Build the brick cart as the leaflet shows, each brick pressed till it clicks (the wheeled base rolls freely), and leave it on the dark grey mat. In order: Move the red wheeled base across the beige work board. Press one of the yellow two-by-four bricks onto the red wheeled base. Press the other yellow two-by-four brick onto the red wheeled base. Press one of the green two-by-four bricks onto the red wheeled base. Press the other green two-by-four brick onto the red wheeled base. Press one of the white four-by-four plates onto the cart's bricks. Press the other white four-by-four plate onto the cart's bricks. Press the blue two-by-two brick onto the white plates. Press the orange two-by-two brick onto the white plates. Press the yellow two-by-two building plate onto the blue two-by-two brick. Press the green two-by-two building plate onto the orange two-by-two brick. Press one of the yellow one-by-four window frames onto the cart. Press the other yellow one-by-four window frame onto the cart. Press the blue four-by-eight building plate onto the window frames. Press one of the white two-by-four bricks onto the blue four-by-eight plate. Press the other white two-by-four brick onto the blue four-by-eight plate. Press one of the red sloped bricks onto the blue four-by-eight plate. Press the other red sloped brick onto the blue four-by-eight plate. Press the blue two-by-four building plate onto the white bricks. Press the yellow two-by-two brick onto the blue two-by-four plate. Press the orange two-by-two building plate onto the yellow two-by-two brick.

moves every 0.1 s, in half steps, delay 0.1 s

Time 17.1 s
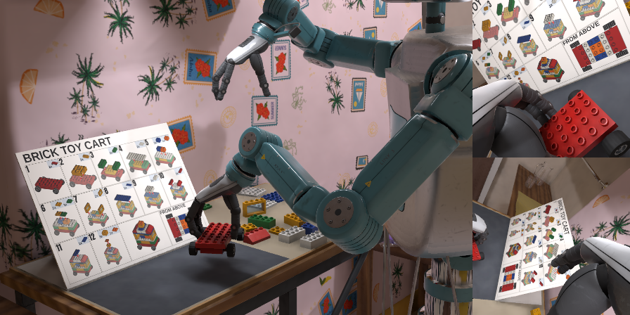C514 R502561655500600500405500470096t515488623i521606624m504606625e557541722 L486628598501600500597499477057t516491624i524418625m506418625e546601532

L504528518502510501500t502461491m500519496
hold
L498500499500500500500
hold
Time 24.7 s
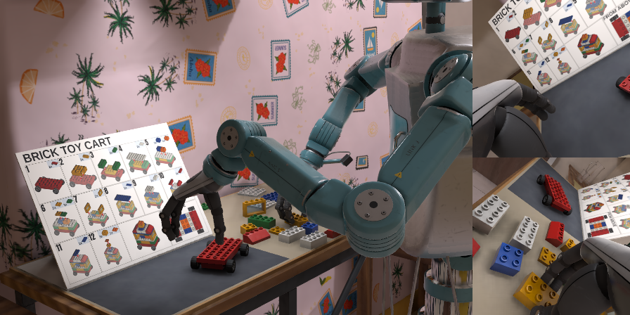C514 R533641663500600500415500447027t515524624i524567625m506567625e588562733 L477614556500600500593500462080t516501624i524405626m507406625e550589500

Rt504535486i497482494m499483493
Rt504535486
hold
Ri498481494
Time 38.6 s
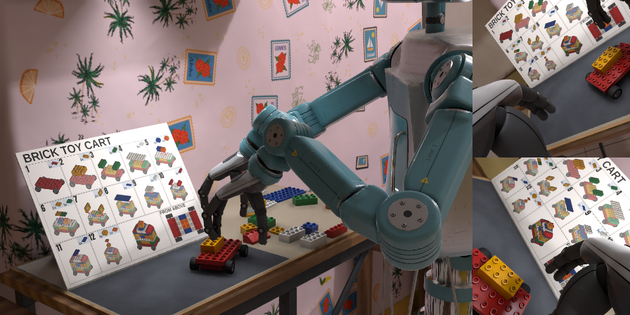C514 R492619618499600501405498530070t515505625i524590626m506590625e539584679 L498614555500600500593500462080t516501624i524405626m507406625e562591491

R525460611504478498500e542470617
R507466615507462501500e556456626
R494472617509450502500e575444628
R489472621510446503500
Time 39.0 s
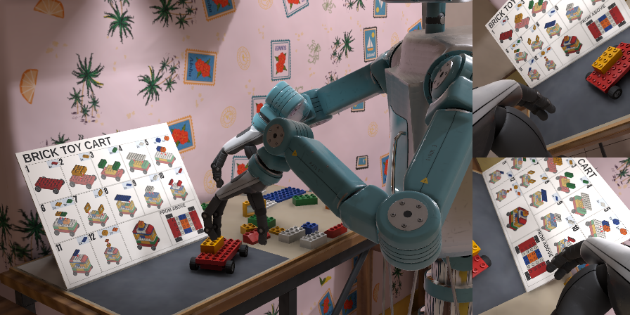C514 R497610641497600504401497514074t515502624i524591626m506591625e549578704 L497614555500600500593500462080t516501624i524405626m507406625e562591491

R486472624510446503500
R485474626509448502500
R482476623509446502500
R469488611509442505500
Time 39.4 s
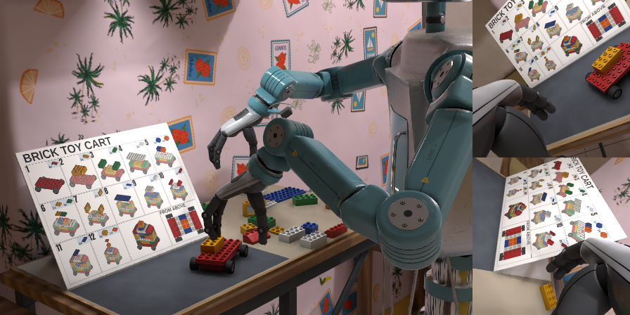C514 R495605668493599510403496474074t515502624i524591626m506591625e568564726 L498614555500600500593500462080t516501624i524405626m507406625e562591491

R453506593511440506500
R430538554509444505500
R410564518509448505500
R403580495509452505500
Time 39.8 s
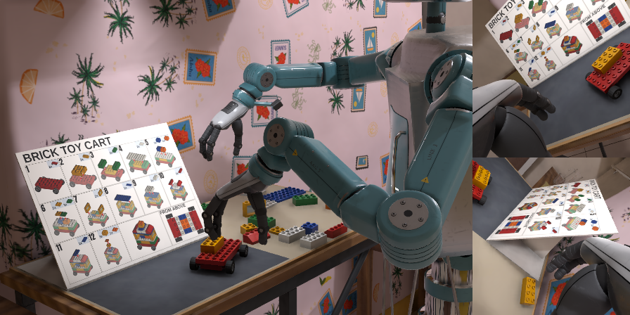C514 R485606687486598512422496437074t515502624i524591626m506591625e573560729 L498614555500600500593500462080t516501624i524405626m507406625e562591491

R403582487509454505500
R416574484509456505500
R430564486509460505500
R453562489506474502500
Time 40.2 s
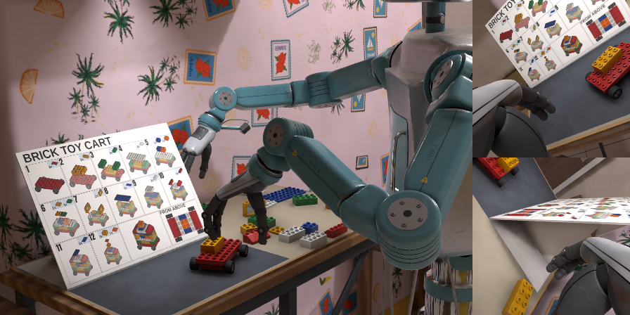C514 R465622685479597511448498415074t515502624i524591626m506591625e555570714 L497614555500600500593500462080t516501624i524405626m507406625e562591491

R473560492
R490538497
hold
R500502500502500501500
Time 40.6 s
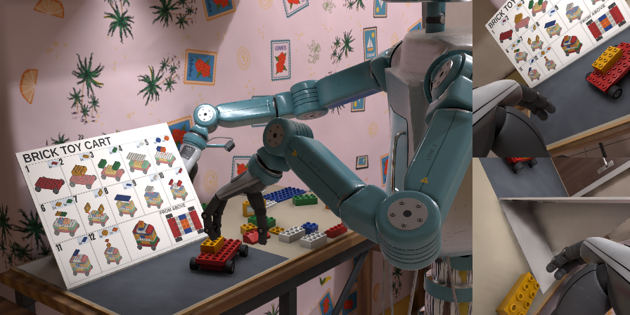C514 R458633684477597510458500409074t515502624i524591626m506591625e546574702 L497614555500600500593500462080t516501624i524405626m507406625e562591491

hold
hold
R505518497
R509536495
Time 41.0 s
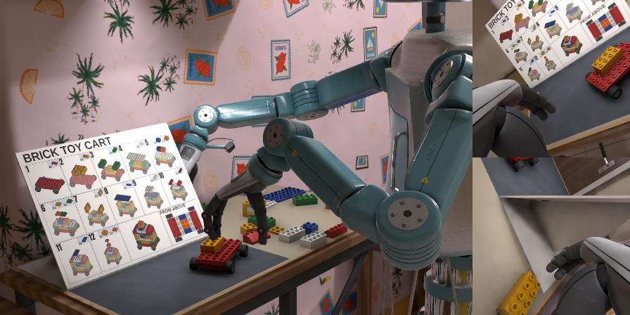C514 R458633684477597511458500409074t515502624i524591626m506591625e546574702 L497614555500600500593500462080t516501624i524405626m507406625e562591491

R509542495
R504534498
R502520501
hold
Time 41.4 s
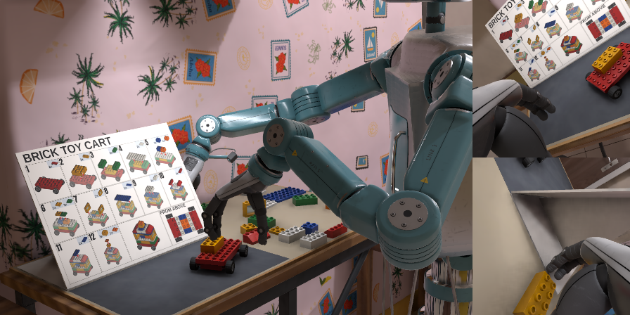C514 R459641683477597511458500409074t515502624i524591626m506591625e546577701 L497614555500600500593500462080t516501624i524405626m507406625e562591491

hold
Rt500503500i500498500m500497500
Rt500505500i500496500m500495500
hold
Rt500505500i500496500m500495500
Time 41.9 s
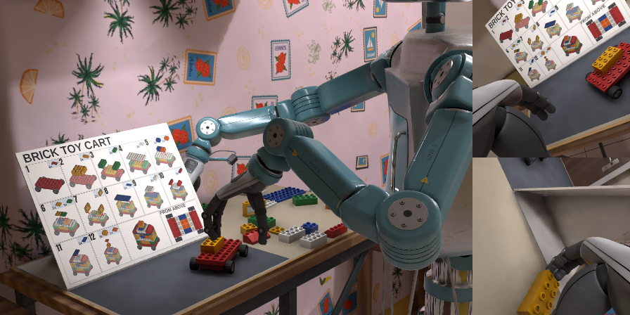C514 R459642683477597511458500409068t515505624i524589626m506588625e546578700 L497614555500600500593500462080t516501624i524405626m507406625e562591491

Rt500504500i500496500m500495500
Rt500504500i500496500m500495500
Rt500499500i500496500m500499500
Ri500495500m500501500
Rt500507500i499498500m500496499
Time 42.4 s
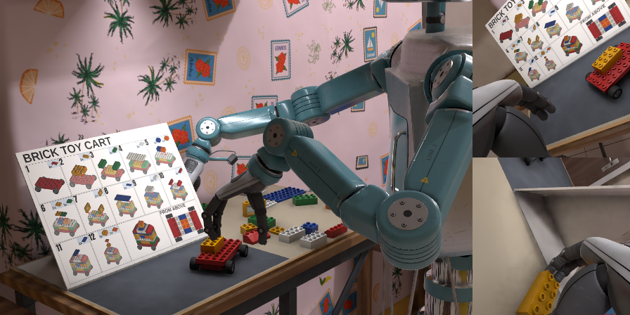C514 R459642683477597511458500409061t515508624i524584626m506584626e546577700 L497614555500600500593500462080t516501624i524405626m507406625e562591491

Rt501524498i499492500m500489498
Rt503538493i498485498m500483496
Rt503539491i499482497m499481495
Rt503539490i499480497m499479495
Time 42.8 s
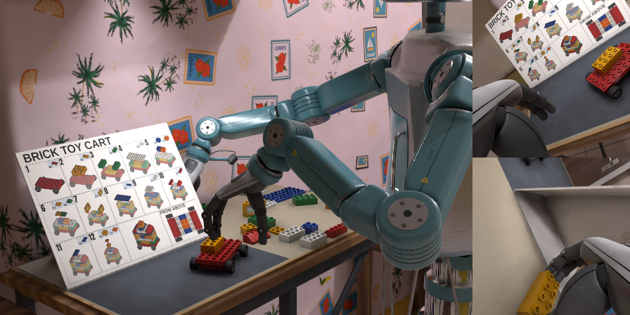C514 R459642683477597511458500409058t515510625i524583626m507583625e546577700 L497614555500600500593500462080t516501624i524405626m507406625e562591491

hold
hold
Ri498480497
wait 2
R508478496498502496500e507486521 L499500466
R521458493495504491500 L496500431
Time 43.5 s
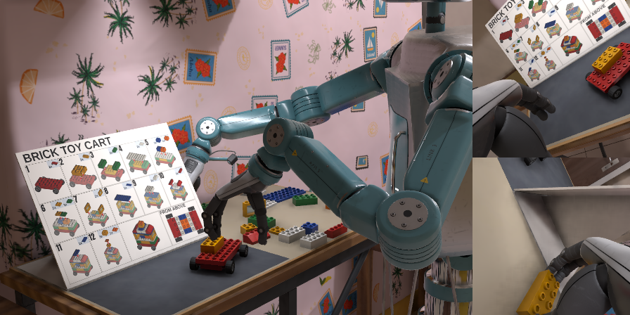C514 R459641683477597511458500409057t515511624i524583625m506583625e546577700 L497614555500600500592500462080t516501624i524405626m507406625e562591491

R544458486492508484500 L495498399
R564472479489512479500 L496500385
R573482478489512479500 L496500385
R572484480489510481500 L494498394
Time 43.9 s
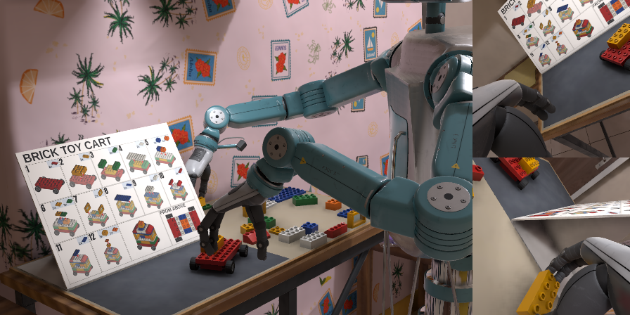C514 R470634680489599506451500413057t515511624i524583625m506583625e552574710 L497614533500600500593500462080t516501624i524405626m507406625e572582479

R562488483491508485500 L495498409
R547490486493506487500 L497500429
R526494493 L499500459498500499500
R510498497
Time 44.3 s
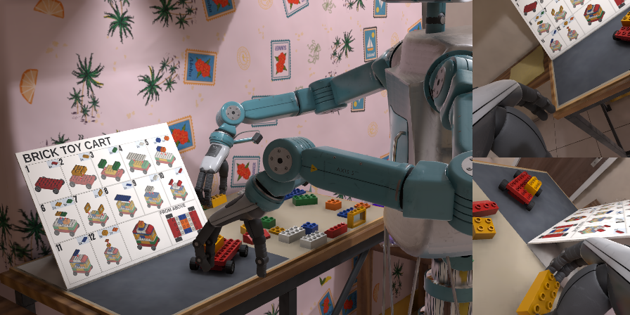C514 R482631676500600501447501415057t515511624i524583625m506583625e560573717 L496614516500600500592500462080t516501624i524405626m507406625e580571471

hold
hold
hold
B501499496
B505497484
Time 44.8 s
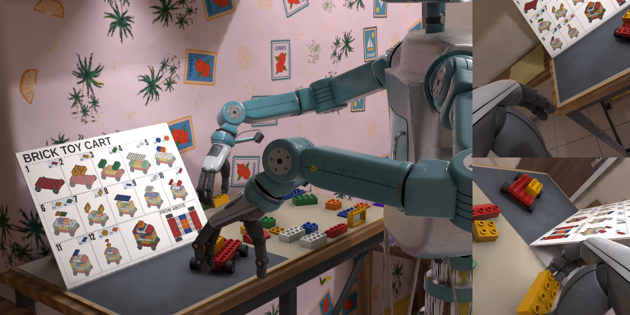C514 R483631676500600501447501415057t515511624i524583625m506583625e560573718 L496613515500600499592500462080t516501624i524405626m507406625e581570471

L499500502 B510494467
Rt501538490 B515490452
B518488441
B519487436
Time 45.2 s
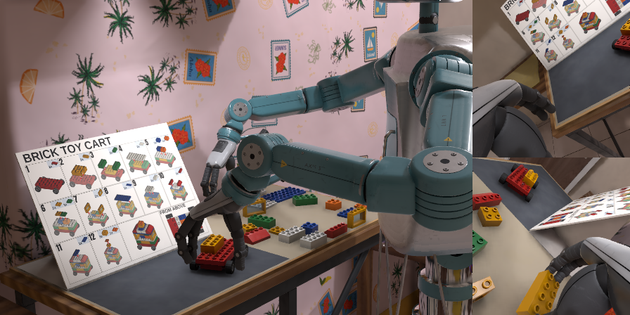C514 R486631690500600501439501421057t515511624i524583625m506583625e567573725 L485614529500600500589500454080t516501624i524405626m507406625e565570477

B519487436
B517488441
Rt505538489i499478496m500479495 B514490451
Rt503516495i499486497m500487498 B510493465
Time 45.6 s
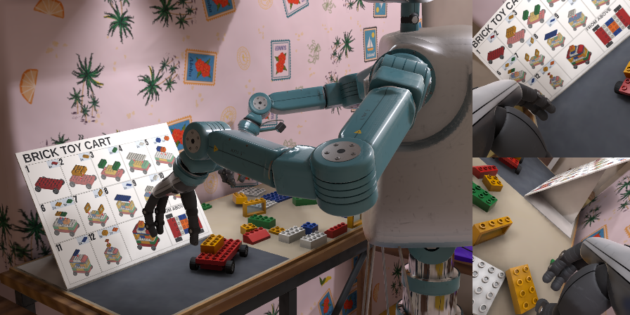C514 R498631720500600500425500434011t515540618i522567623m506566621e585573738 L465614562500600499578499437080t516501624i524405626m507406625e535570496

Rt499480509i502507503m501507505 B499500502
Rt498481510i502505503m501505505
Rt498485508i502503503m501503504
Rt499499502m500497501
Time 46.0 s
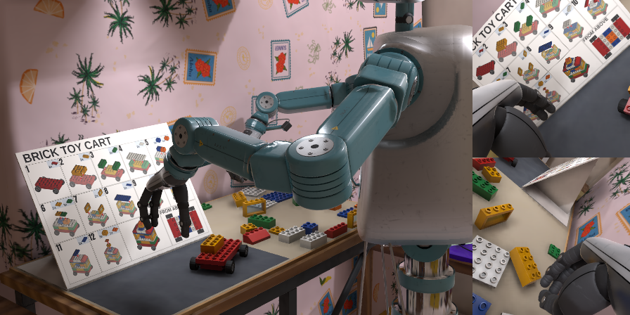C514 R501631724500600500423500436012t516538622i523565625m506564624e588573740 L463613568500600499576499435080t516501624i524405626m507405625e530570499

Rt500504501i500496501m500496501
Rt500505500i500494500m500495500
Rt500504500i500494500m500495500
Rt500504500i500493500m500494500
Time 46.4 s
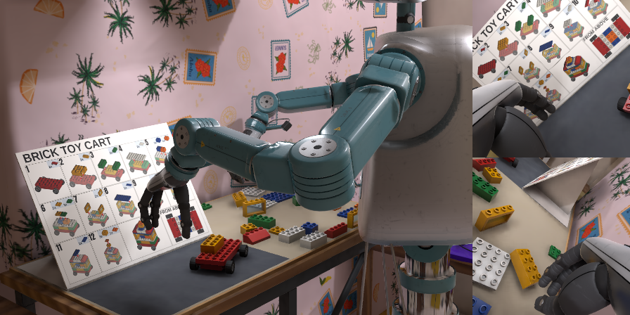C514 R501631725500600500423500436009t515537624i524561626m507560626e588573740 L463613568500600499576500435080t516501624i524405626m507405625e530570499

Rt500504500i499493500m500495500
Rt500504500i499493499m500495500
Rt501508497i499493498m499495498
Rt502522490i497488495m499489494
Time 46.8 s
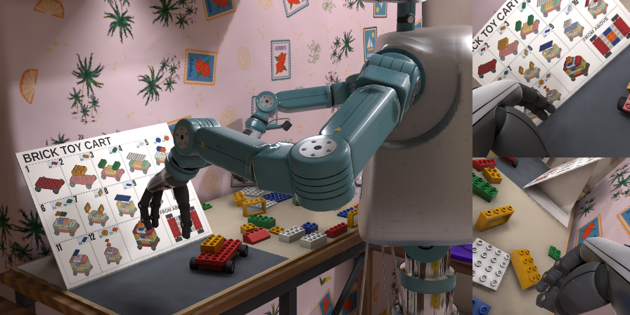C514 R501631724500600500423500436000t515541624i524553626m507553625e588573740 L463614568500600499576500435080t516501624i524405626m507405625e530570499

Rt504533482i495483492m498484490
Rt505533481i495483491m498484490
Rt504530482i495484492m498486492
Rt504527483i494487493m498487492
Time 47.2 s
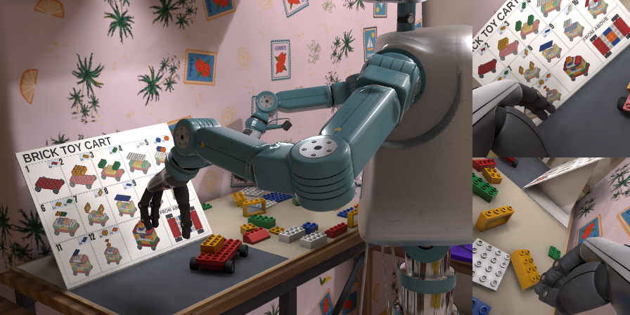C514 R501631724500600500423500436000t516549622i526549624m506550624e588573740 L463613568500600499576500435080t516501624i524405626m507405625e530570499

R500478500500518500500t503517489i497493496m499495496
R500448500500542500500t500487501i503516503m500517503
R500424497500558500500t499458503i504532503m500535504
R501418496500564500500t499449503i502539502m499540503
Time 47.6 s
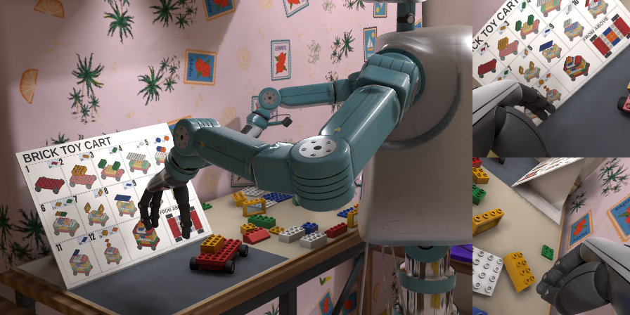C514 R501626725500600501415501448000t515550620i524553625m505552623e591570742 L463614568500600499576500435080t516501624i524405626m507405625e530570499

R500420497499566502500t499460501m499528500
R500424497499566502500i499515498m500514499
R497432490498566499500t500495499i498505498
R493442479498566499500t501499501m501502500
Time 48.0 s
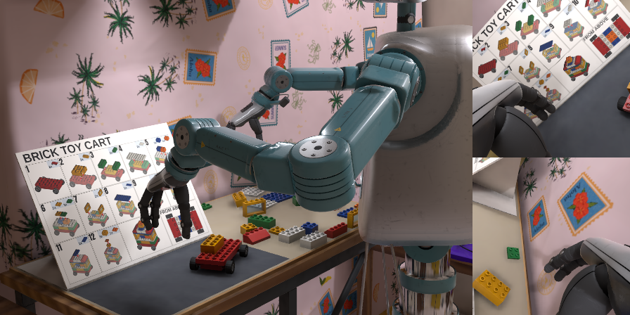C514 R501609724500600501400500492074t514502623i526591627m505591626e595564745 L463613568500600499576500435080t516501624i524405626m507405625e530570499

R487470454500566500500i499500499
R485498432500566500500m500499499
R486524440500566500500t500501500
R492540465500566500500t500502500i499499500m501499499e437530463
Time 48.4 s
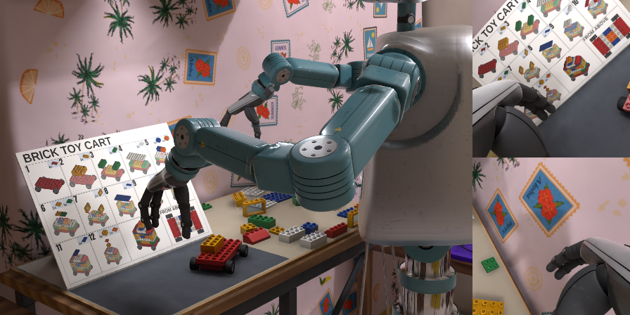C514 R499602715500600500408500539076t515501624i524592626m506592626e585565742 L463613568500600499576500435080t516501624i524405626m507405625e530570499

R496560486500564500500
R498572496500564500500
R500582497500566500500
R501584496500566500500
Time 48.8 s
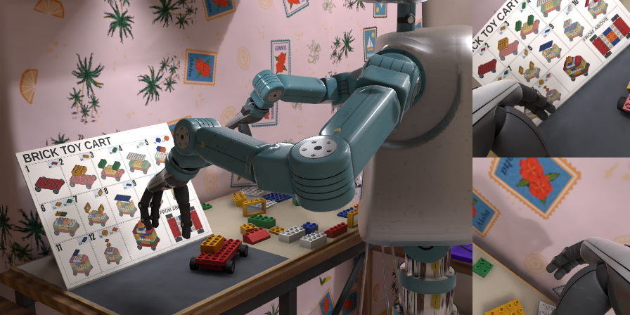C514 R498614711500600500436500577074t515502624i524591626m507591625e574573733 L463613568500600499576500435080t516501624i524405626m507405625e530570499

R500580497500562500500
R500572497502556501500
R501548498502538501500e480520467
R501522498
